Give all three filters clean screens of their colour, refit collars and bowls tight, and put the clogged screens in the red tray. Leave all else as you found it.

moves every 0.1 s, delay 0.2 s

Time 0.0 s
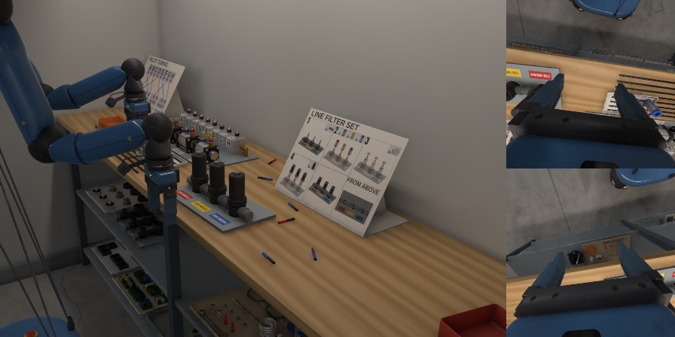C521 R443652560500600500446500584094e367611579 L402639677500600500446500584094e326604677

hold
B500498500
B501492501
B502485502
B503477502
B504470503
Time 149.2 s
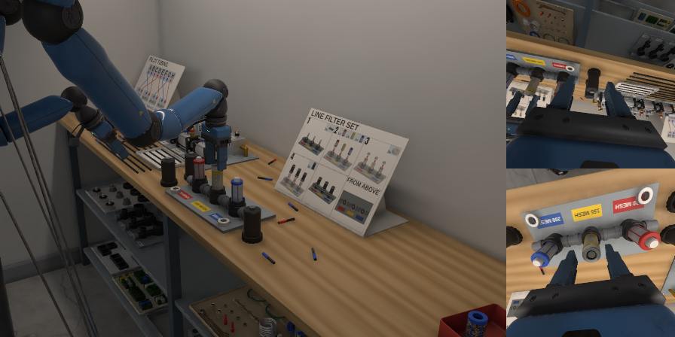C521 R471644638500600501440500580053e431597568 L397643651543585532440500580055e311609587

R507503460 L534523504492500512500
R506508464 L534523504492500512500
R505512473 L533523505491500512500
R504521475 L533523505491500512500
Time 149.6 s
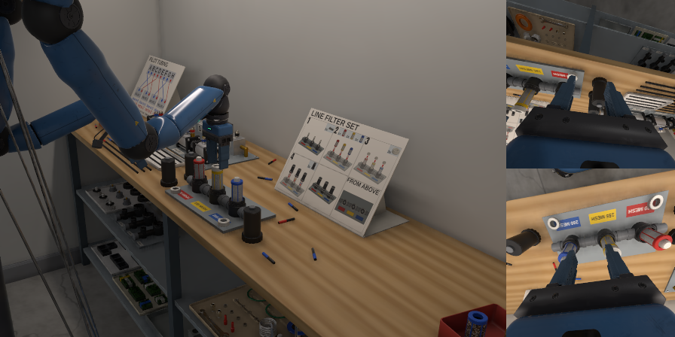C521 R474642622500600501440499580053e429604557 L412654653528594521440500580055e331615603

R505535471 L533523505491500511500
R505544468 L531521505492500510500
R505545467 L527518504493500509500
R504538472 L521513502495500507500
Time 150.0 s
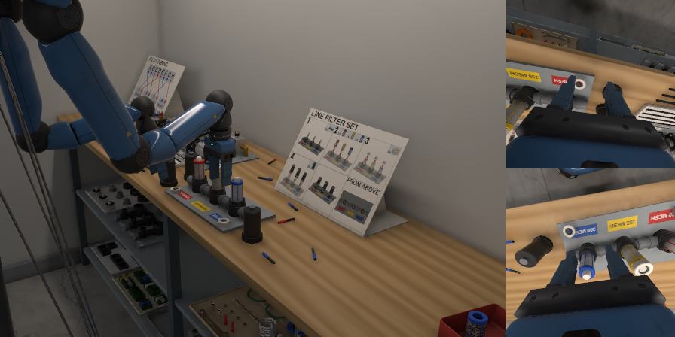C521 R476652612500600500440500580053e427607550 L425663655513599509440500580055e348615612

R503526480500500499500 L514508501497500505500
R501514489 L507505501498500503500
R500505496
hold
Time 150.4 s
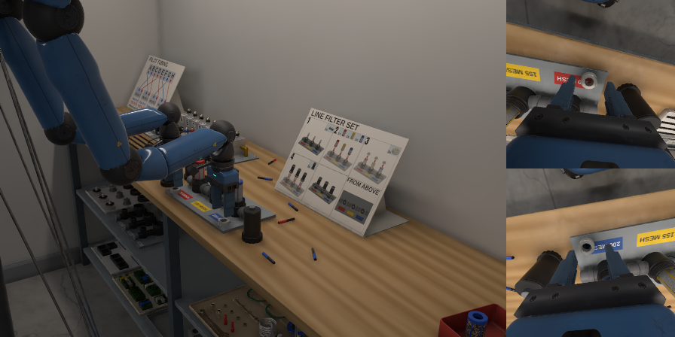C521 R479669599500600500440500580053e423611541 L435670657500600500440500580055e364611620

hold
hold
R500506500 L500506499
R501513500 L500513499
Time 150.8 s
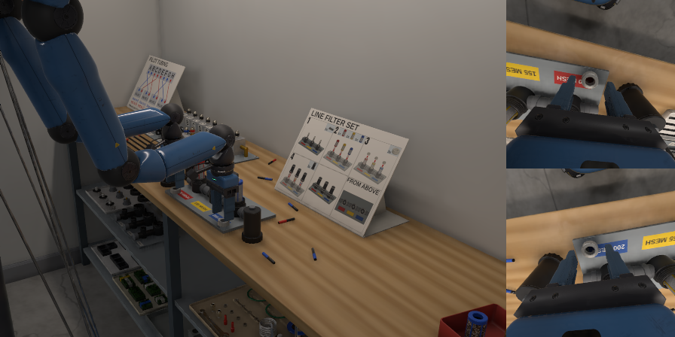C521 R478670599500600500440500580053e423611541 L435670657500600500440500580055e364611620

R502514501 L500514499
R501511501 L500512500
R500506500 L500507500
hold
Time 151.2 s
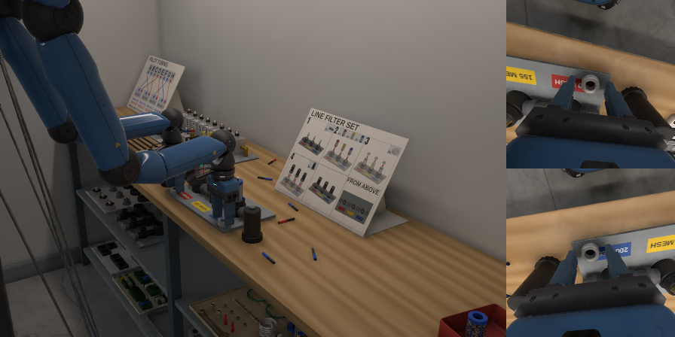C521 R479675599500600500440500580053e423611542 L435675657500600500440500580055e364611620

hold
R500500500500500500470 L499499500500500500468
R500500500
hold
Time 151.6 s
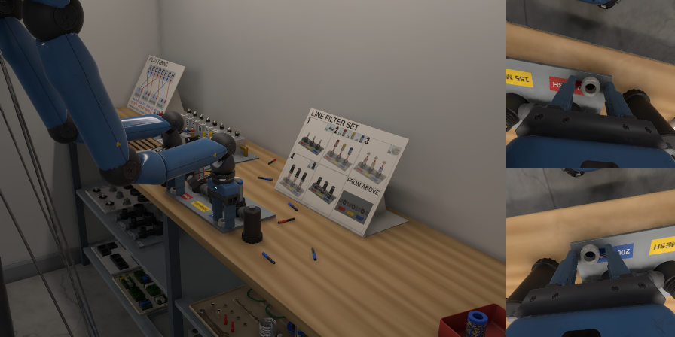C521 R479676599500600500440500580053e423611542 L435676657500600500440500580055e364611620

hold
hold
hold
hold
